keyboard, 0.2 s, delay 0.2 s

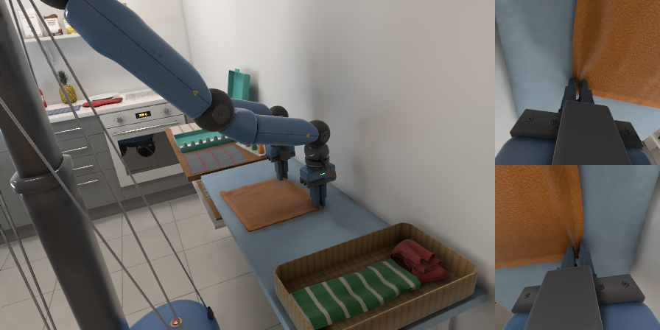R 161 525 863, 0 100 0, 92 0 39, 11. L 70 525 1074, 0 100 0, -92 0 -39, 11. Base. Camera 540, -4 40 92, 99 11 0

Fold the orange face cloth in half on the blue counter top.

R> a4 r1 s2 x6 L> a4 s2 x4 B 1 0 0.0
